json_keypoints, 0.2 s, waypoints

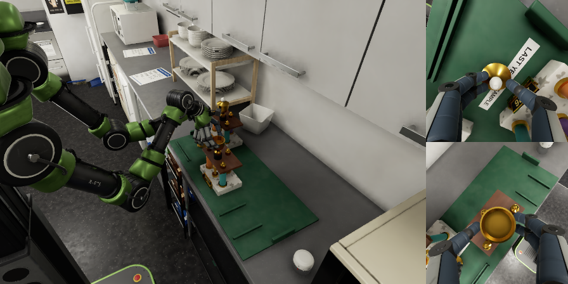R 626 5 1230, 33 -38 -87, -74 -67 1, 55, tips 0 -36 145, 12 36 147, -12 36 147. L 675 248 1045, 0 -1 -100, 89 46 0, 30, tips 0 24 145, 12 -23 146, -12 -22 146. Base. Camera 241 -701 1856, 36 70 -62, 89 -46 -1
{"right": {"points": [586.8, 50.2, 1334.3, 654.1, 30.4, 1229.9, 598.3, -20.1, 1230.6], "thumb": [0.0, -35.9, 145.0], "index": [11.5, 36.4, 146.9], "middle": [-11.5, 36.3, 146.8]}, "left": {"points": [674.8, 249.2, 1165.4, 696.9, 259.9, 1045.3, 652.9, 236.9, 1045.4], "thumb": [0.0, 24.1, 145.3], "index": [11.5, -22.8, 146.3], "middle": [-11.5, -22.4, 146.2]}, "base": [0.0, 0.0, 0.000]}

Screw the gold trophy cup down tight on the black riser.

{"right": {"points": [566.1, 16.5, 1334.7, 632.2, 42.0, 1230.2, 616.8, -34.7, 1231.0], "thumb": [0.0, -37.7, 145.0], "index": [11.5, 37.5, 146.8], "middle": [-11.5, 38.0, 146.8]}, "left": {"points": [674.7, 248.8, 1165.5, 697.0, 259.8, 1045.5, 652.4, 236.6, 1045.6], "thumb": [0.0, 24.4, 145.3], "index": [11.5, -23.2, 146.4], "middle": [-11.5, -22.8, 146.2]}, "base": [-0.1, 0.1, 0.000]}
